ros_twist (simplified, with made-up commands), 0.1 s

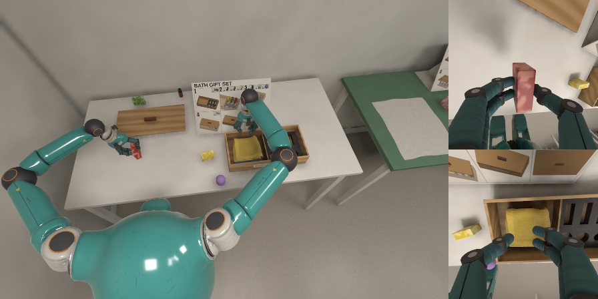R 529 -412 175, 1 1 -100, 0 -100 -1, 30, tips 0 -24 145, 12 23 147, -12 23 147. L 500 144 154, 8 -33 -94, 20 -92 34, 22, tips 0 19 145, 12 -20 146, -12 -20 146. Base. Camera -106 -244 1101, 50 -5 -86, -12 -99 -2

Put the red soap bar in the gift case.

right_twist: {linear: {x: 0.000, y: 0.000, z: 0.000}, angular: {x: 0.00, y: 0.00, z: 0.00}}
right_gripper: {position: 0.030}
right_thumb: {thumb_x: 0.000, thumb_y: 0.000, thumb_z: 0.000}
right_index: {index_x: 0.000, index_y: 0.000, index_z: 0.000}
right_middle: {middle_x: 0.000, middle_y: 0.000, middle_z: 0.000}
left_twist: {linear: {x: -0.029, y: -0.017, z: 0.017}, angular: {x: 0.00, y: 0.00, z: 0.00}}
left_gripper: {position: 0.007}
left_thumb: {thumb_x: 0.000, thumb_y: 0.000, thumb_z: 0.000}
left_index: {index_x: 0.000, index_y: 0.000, index_z: 0.000}
left_middle: {middle_x: 0.000, middle_y: 0.000, middle_z: 0.000}
cmd_vel: {linear: {x: 0.000, y: 0.000}, angular: {z: 0.00}}
